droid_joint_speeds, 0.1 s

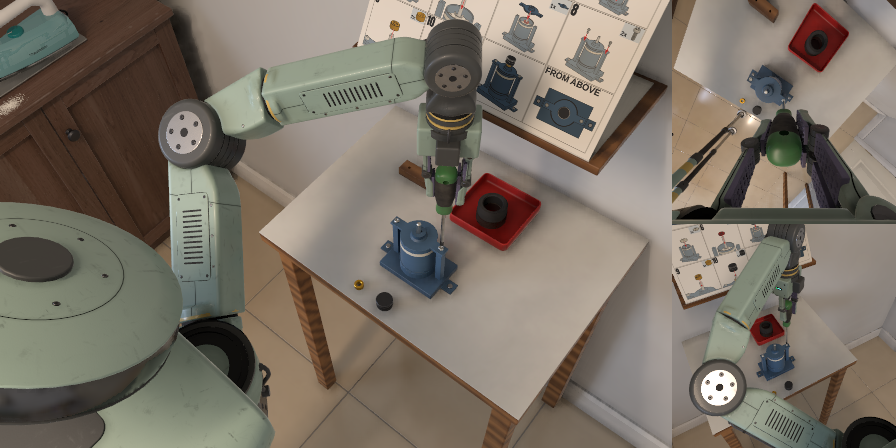R joints -50 120 68 95 57 107 -89, 664 -47 280, 0 0 -100, 55 -83 0, 31. Torso joints 597. Base. Camera 140 -396 1064, 38 45 -81, 66 -74 -10

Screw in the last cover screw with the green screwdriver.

[0.10, -0.16, -0.06, -0.03, 0.10, 0.14, -0.49, 1.00, -0.001, 0.000, 0.000, 0.00]
